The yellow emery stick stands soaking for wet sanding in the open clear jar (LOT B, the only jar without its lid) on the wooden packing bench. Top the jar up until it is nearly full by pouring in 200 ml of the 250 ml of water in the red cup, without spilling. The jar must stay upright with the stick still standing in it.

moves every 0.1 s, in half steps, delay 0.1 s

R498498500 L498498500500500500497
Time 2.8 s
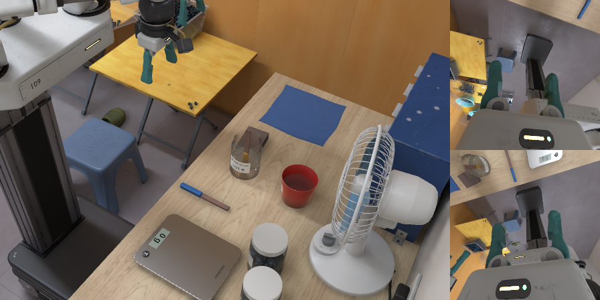C545 R476662462500600500449500414072e401612437 L488676541500600500449500414072e421586557

R494498498 L502500494500500498500
R490498495500498500500 L513502481498500496490
R483498489500494500500 L529504462497500492500
R475498482500492500500 L546506443495500486482
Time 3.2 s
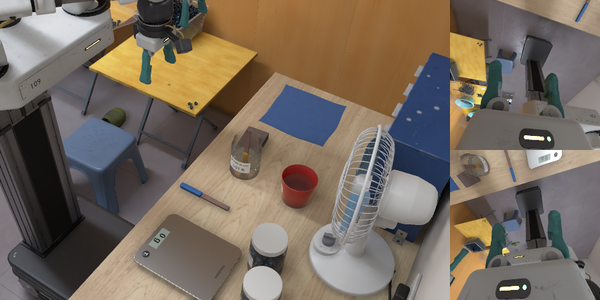C545 R475662462500600500450500413072e400612437 L490677538502600499449500414069e422586556

R468498474500490500500 L559510424493500481500
R462496469500486500500 L568514414491498479492
R456496467500484500500 L572516411490498477500
R452496465500484500500 L574516409490500477495
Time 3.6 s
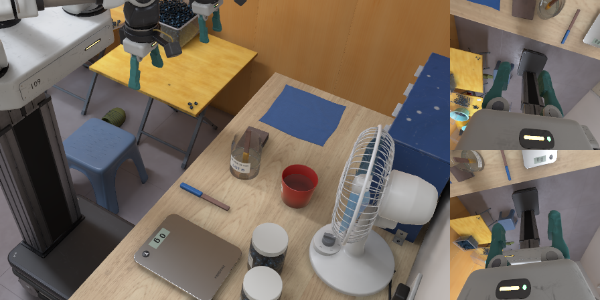C545 R468662456500600500458500409072e394612433 L503680523513599495450503413046e431588552

R452496465500484500500 L574518409490500475500
R452496465500484500500 L572520411492500475500
R454496465500486502500 L572522411492498477500
R456496465500486502500 L572522409490498477500
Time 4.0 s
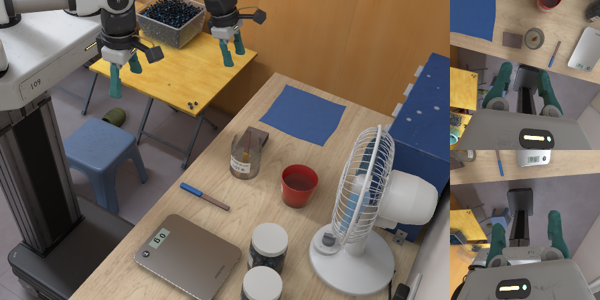C545 R459661449501600500469500405072e383612429 L519684504528595490451505413041e443594544

R462498469500488500500 L572524411490500477500
R466498476500488500500 L574526411490500475500
R475498484500492502500 L574528413490500475500
R485498491500496502500e488498499 L572528415492500475500
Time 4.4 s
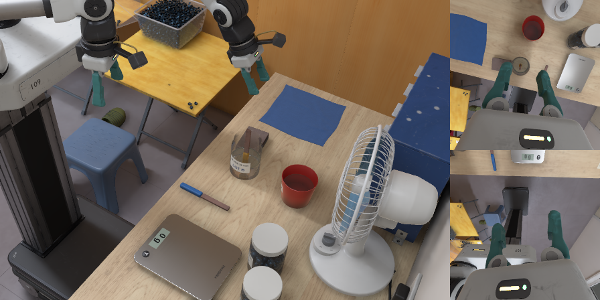C545 R452661442501600500477500403072e375614426 L534690486542589484453507412041e453604533

R490498495500498500500e494496502 L572530413492500477500
L574532413490500477500
L570532421490498477500
L561530426491498479500
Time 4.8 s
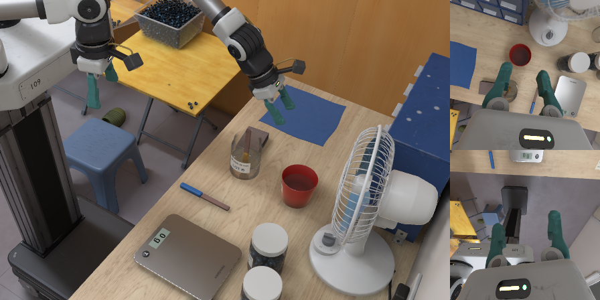C545 R451661441501600500478500402072e372614426 L549696468554581480454509411041e461620521

L548522441493500483500
R498498504 L533516458495500486500
L520508477
hold
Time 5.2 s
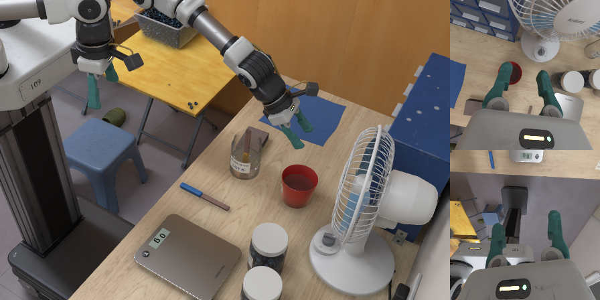C545 R451661441500600500478500402072e372613426 L559701456562575478456510411041e465640514

hold
hold
hold
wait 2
R498498504 L498496506
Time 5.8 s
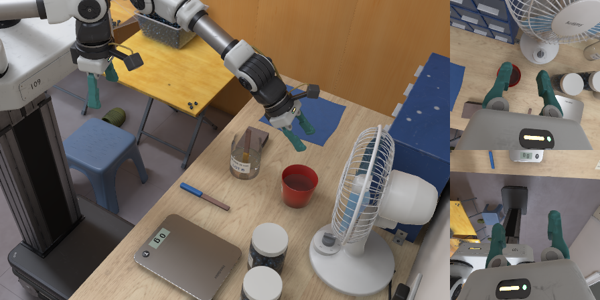C545 R451661441500600500478500402072e373613426 L559702456563574477456510411041e466643514

R498496506 L495496508
hold
hold
hold
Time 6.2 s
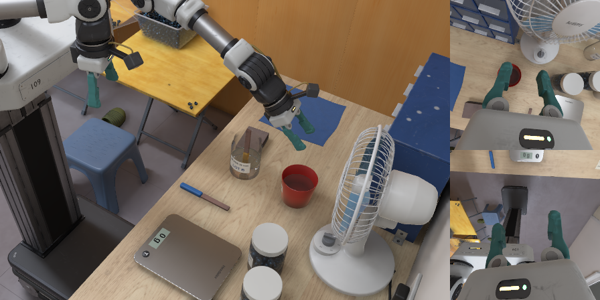C545 R450661442500600500478500402072e373613426 L559701456563574477456510411041e465642514

hold
R498504502e504508500 L498502504e502510502
R498516502e504518500 L498514504e502522502
R498528504e504532500 L498528504e502536500
R498540504e504542498 L498540502e502546500
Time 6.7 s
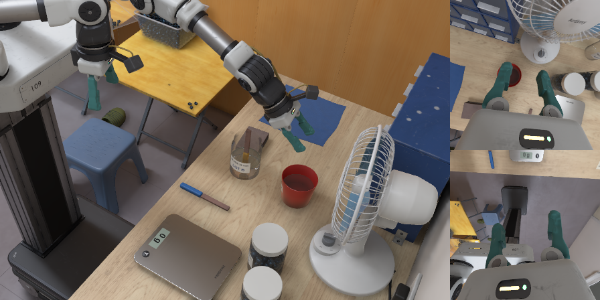C545 R450663441500600500478500402072e373615426 L559704456563574477456510411041e465643514

R498550502e504546498 L498550502e502552500
R498548502e504544498 L498546504e502550500
R498542502e504542500 L498542504e500546500
R498538504e504542500 L496538502e500544500
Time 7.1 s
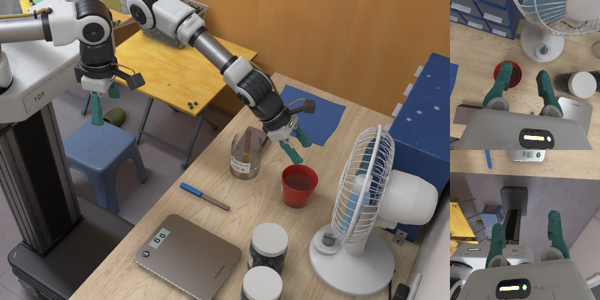C545 R450673441500600500478500402072e373624426 L559714456563574477456510411041e466653514

R498540504e504542500 L496540504e502548500
R498538502e504542500 L498536504e502546500
R500538502e504542500 L498538504e502546500
R500540502e504544500 L498540502e502548500
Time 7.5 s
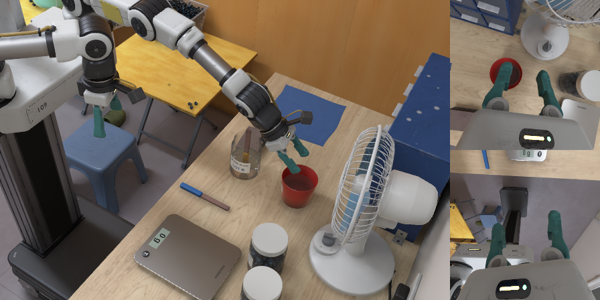C545 R450682441500600500478500402072e372632426 L559722456563574477456510411041e466661514

R498542504e504544500 L498542502e502548500
R498538502e504542500 L498536504e502544500
R498538502e504542500 L498538504e500544500
R498538502e504542500 L498538504e502546500
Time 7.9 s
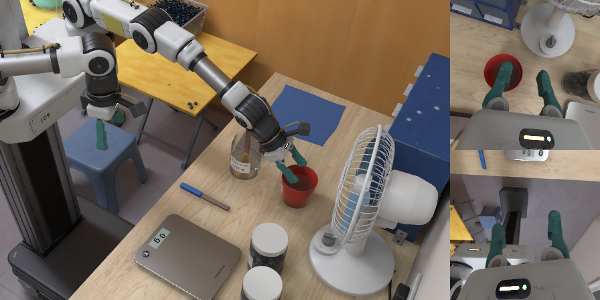C545 R450690441500600500478500402072e373641426 L559731456563574477456510411041e466670514

R498540504e504542500 L498540502e502548500
R498538504e504540500 L498536502e502544500
R498532502e504538502 L498532504e500540500
R498522502e504536504 L498522504e500534502
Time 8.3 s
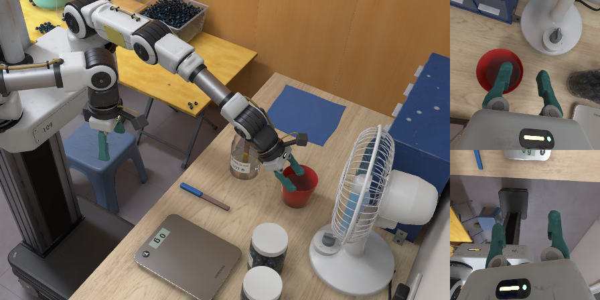C545 R450699442500600500478500402072e373649426 L559739456563574477456510411041e466678514

hold
hold
L498498504
hold
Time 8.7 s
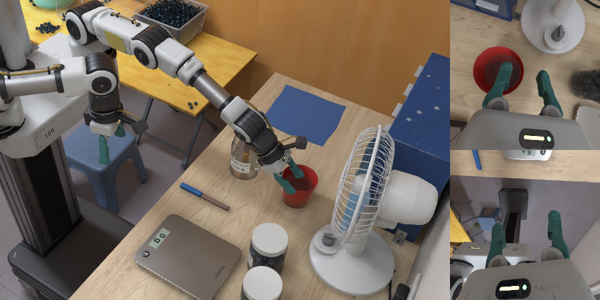C545 R450700441500600500478500402072e372653426 L559741456563574477456510411041e465682514

L498500502
R500500502
L496502502
L496510504
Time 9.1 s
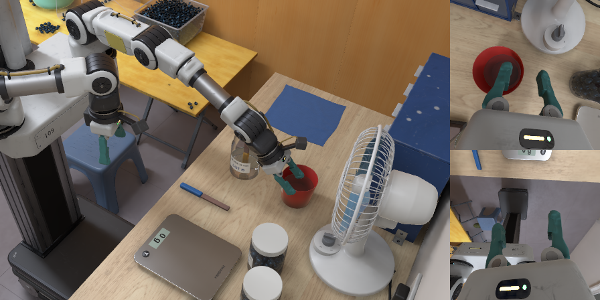C545 R450701441500600500478500402072e372653426 L559741456563574477456510411041e466682514

L496520506
L497532508498502500500
L497538508
L499536508
